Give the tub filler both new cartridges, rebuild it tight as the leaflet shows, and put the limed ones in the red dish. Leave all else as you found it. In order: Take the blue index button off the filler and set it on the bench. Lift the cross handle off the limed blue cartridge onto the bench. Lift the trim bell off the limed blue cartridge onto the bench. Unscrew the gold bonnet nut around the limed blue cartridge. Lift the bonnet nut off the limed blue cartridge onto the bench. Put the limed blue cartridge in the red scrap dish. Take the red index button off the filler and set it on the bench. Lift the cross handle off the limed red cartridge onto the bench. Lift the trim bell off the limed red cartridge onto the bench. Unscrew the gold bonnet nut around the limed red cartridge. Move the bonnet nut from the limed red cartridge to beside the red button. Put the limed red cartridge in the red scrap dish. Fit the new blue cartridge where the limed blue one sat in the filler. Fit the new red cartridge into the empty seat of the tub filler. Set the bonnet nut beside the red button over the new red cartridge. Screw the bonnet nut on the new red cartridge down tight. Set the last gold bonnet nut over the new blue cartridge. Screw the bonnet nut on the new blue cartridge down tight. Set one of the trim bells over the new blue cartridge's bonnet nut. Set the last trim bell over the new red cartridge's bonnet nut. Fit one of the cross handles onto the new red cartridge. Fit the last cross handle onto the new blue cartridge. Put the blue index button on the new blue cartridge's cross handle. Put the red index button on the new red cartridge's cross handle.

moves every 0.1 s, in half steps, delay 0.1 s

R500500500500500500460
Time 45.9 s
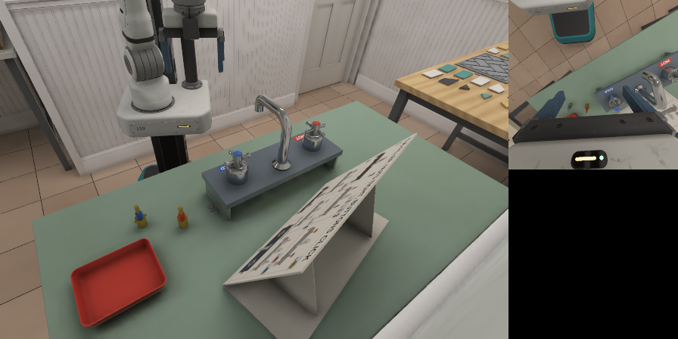C543 R472577416500600500599500516110e417508491

R507508490500498500460
R520518475500494500460
R532530456500488500460
R543540440500482500460
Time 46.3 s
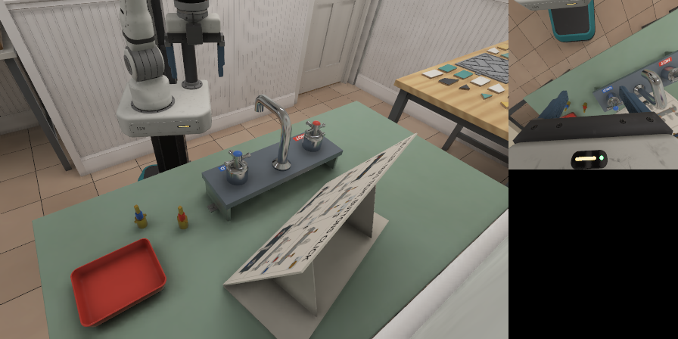C543 R474580413500600500598500519093e419508488

R548546433500476500460
R550548432500474500462
R550546434498472499500
R550546434498472499500
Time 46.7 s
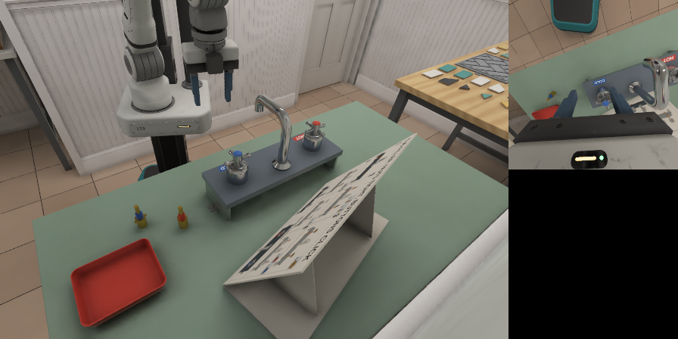C543 R485589399500600501593500536057e429512473

R550546434498474499500
R547546435500476500500
R540538445500482500500
R530530457498488499500
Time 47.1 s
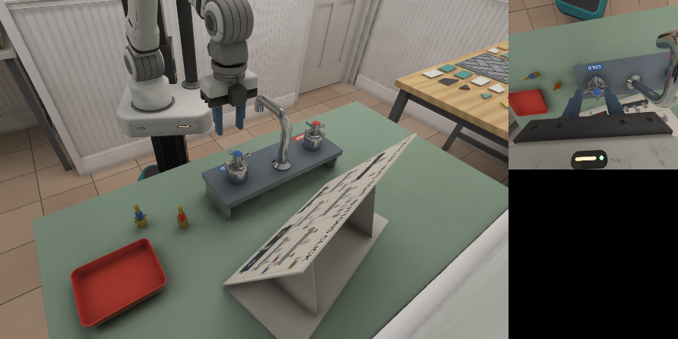C543 R495599385499600501585500553042e440519459

R518516474
R507506490
hold
hold
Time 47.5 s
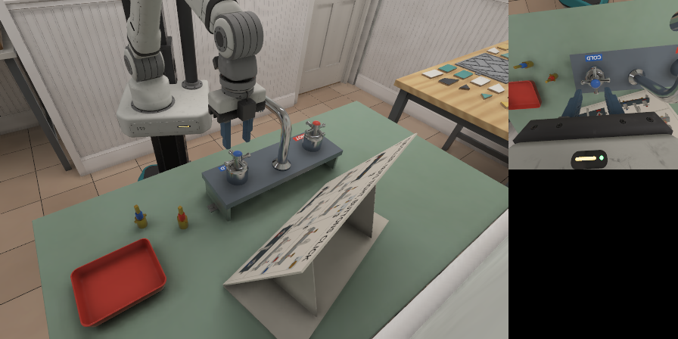C543 R498602380500600500583500556042e444524453

hold
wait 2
R503522505
R505546510
R506554508
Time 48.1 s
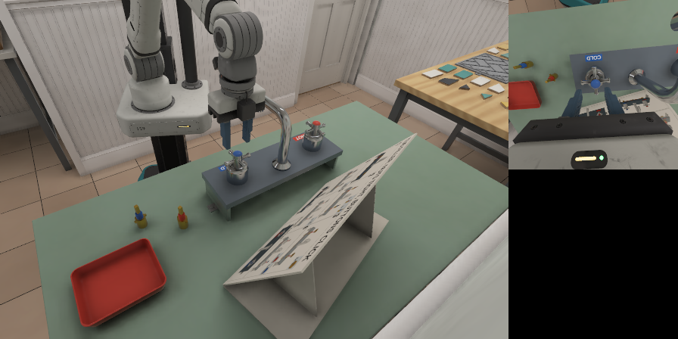C543 R498604380500600500583500556042e444524453

R501544502
R498526499
hold
R499500502
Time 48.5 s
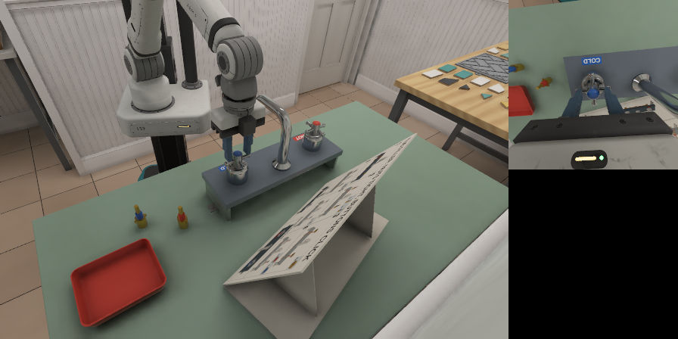C543 R499613381500600500583500556042e446525452

R499498502500500500460
R500500500500500500460
R500500500500500500460
R500500500500500500467
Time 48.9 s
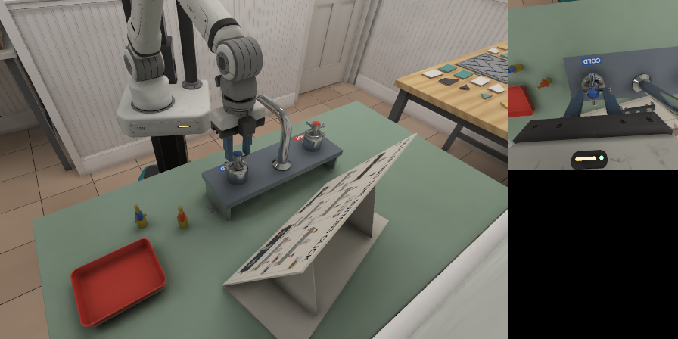C543 R499613381500600500583500556033e446525452

hold
hold
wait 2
R498478499
R492462500
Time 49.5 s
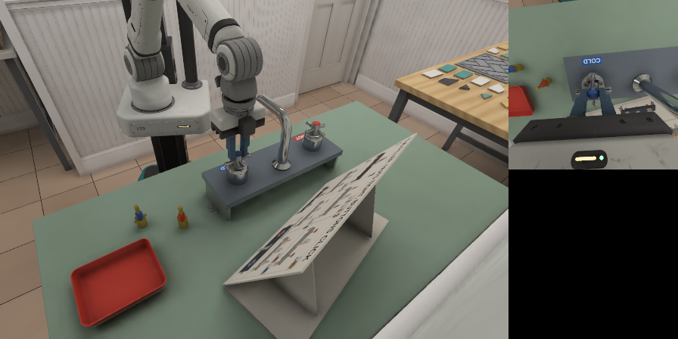C543 R499613381500600500583500556023e446525452

R468466501
R442488499
R415512497
R399528496
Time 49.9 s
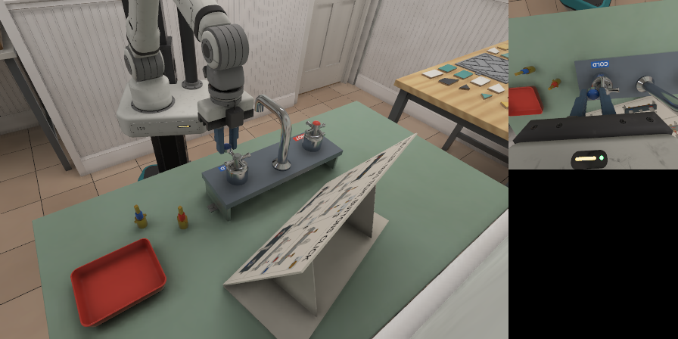C543 R490608381500600500583500556023e441522454

R394540497
R396546498
R401552497
R403558497
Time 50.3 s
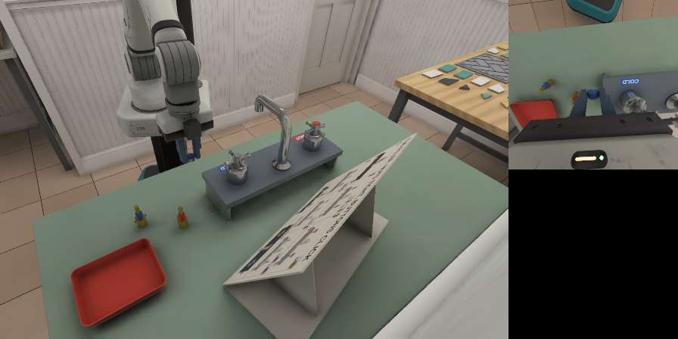C543 R468617380500600500583500556023e432519456

R407564497
R411568498
R417576498
R428582497
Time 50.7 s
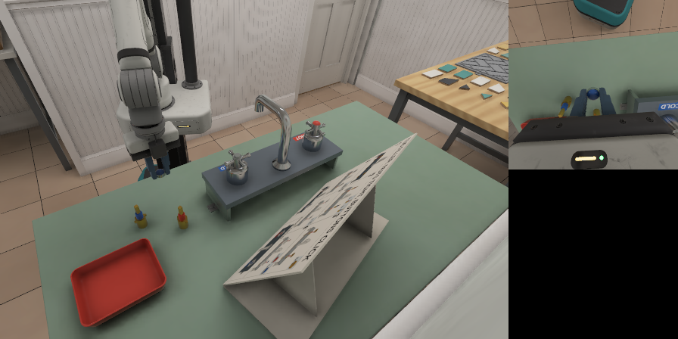C543 R448632379500600500583500556023e426519453

R451582497
R471574499
R487552500500500500500
R496530501
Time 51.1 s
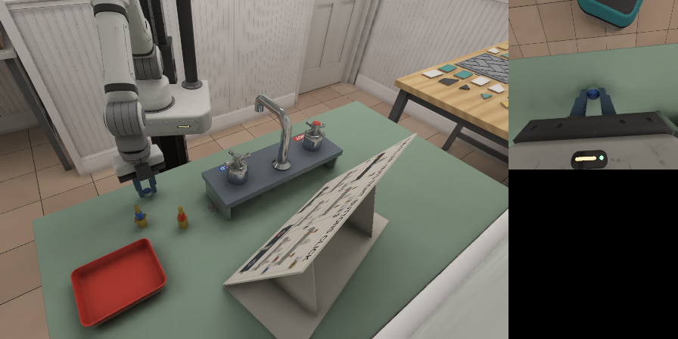C543 R439648379500600500583500556023e424523444

R499512502
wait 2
R502502501
R502500501500500500519
hold
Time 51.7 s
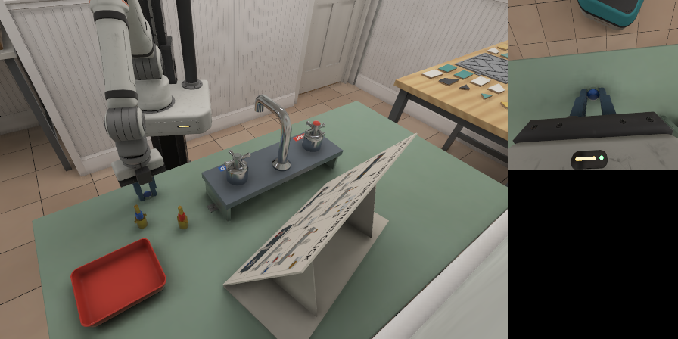C543 R439650379500600500583500556023e424525442

hold
hold
hold
hold
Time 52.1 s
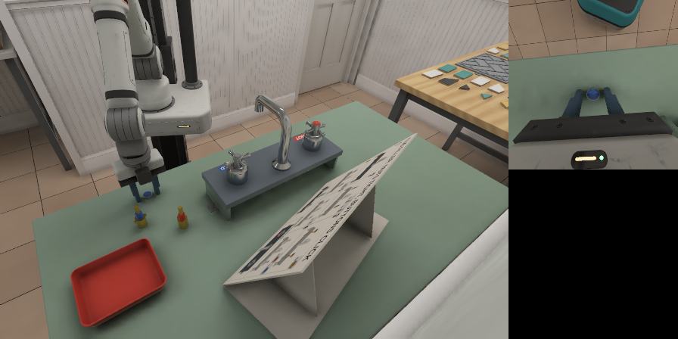C543 R439650379500600500583500556042e424525442

hold
hold
R502470501500500500540
R506438500500500500540
R520412502500500500540
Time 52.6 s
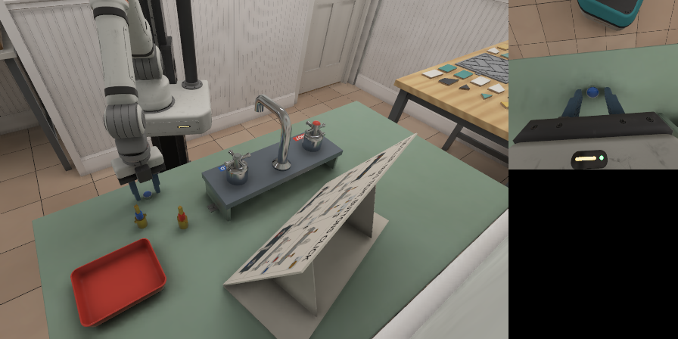C543 R439646379500600500583500556042e424524443

R539406502500500500540
R560410502500500500536
R572418503
R583428502
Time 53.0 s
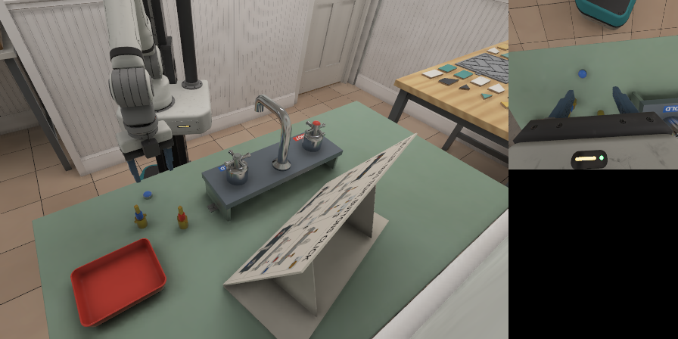C543 R449627379500600500583500556077e424518453

R589434502
R595444504
R599450503
R603460504
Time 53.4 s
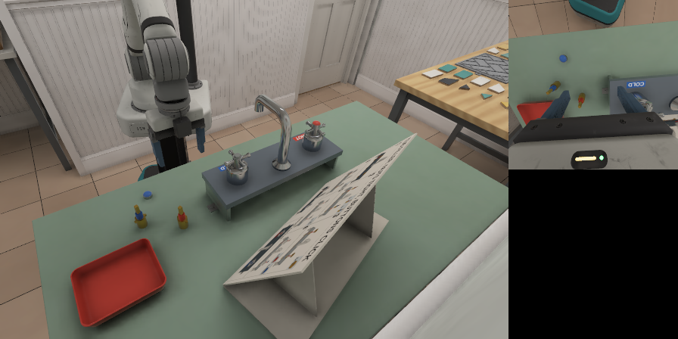C543 R468613380500600500583500556091e430518457

R606468503
R604482502
R597496503
R574518504
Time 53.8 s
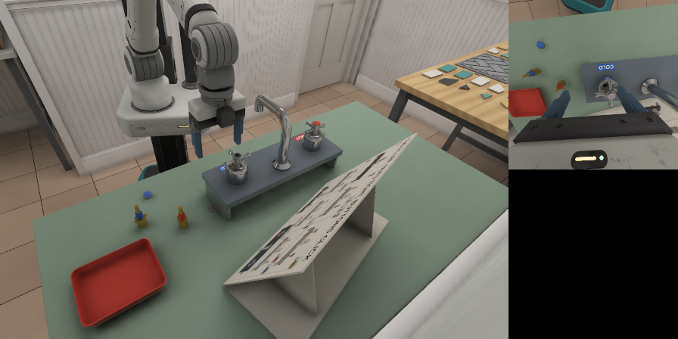C543 R491608381500600500583500556091e439521455

R545538503
R518550501
R504550499
R500532500
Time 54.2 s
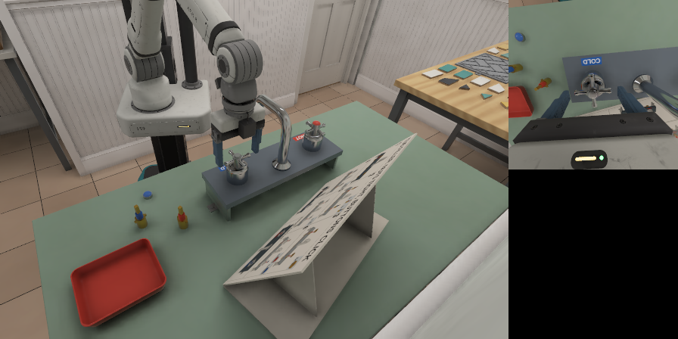C543 R499616381500600500583500556091e446525451

hold
hold
R498500499500500500460
R498500499500500500460
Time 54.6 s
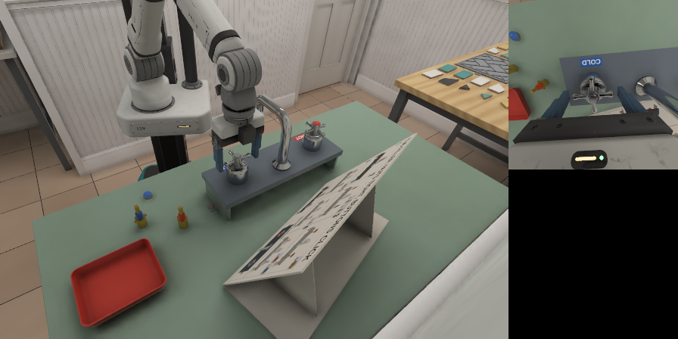C543 R499619381500600500583500556091e447526451

R500500500500500500460
hold
R500500500500500500460
R500498500500500500460
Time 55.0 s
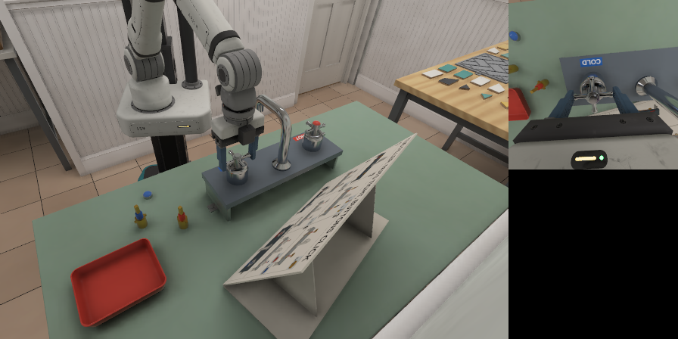C543 R499619381500600500583500556072e447526450

R500498500500500500490
R499500502500500500490
R499500502500500500490
hold
hold
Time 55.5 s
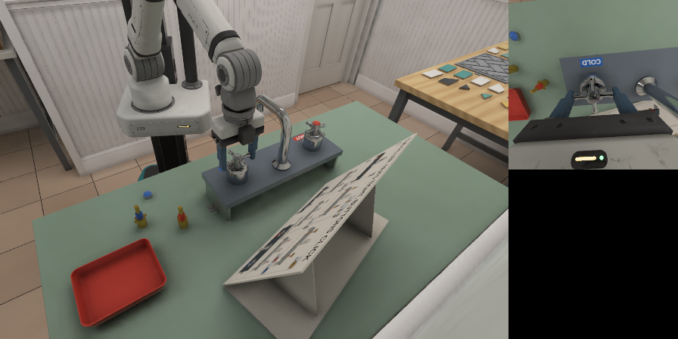C543 R499619381500600500583500556071e447526451

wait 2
R500472500500500500507
R500446500
R494430506
R489436515
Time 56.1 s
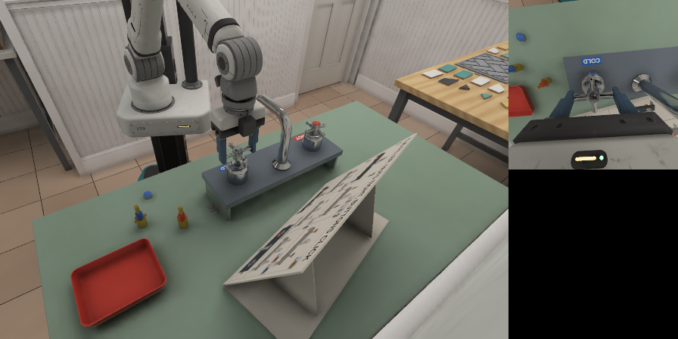C543 R499611382500600500583500556072e446525452

R479458529
R468488543
R460524555500500500507
R456552562
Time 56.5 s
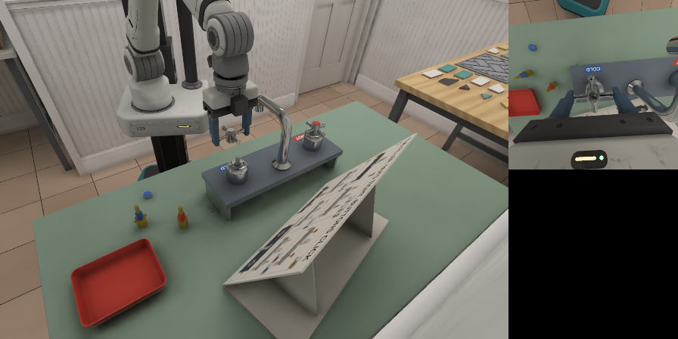C543 R494605389500600500583500556072e441520459

R457570560
R461578553
R468586544
R472590537
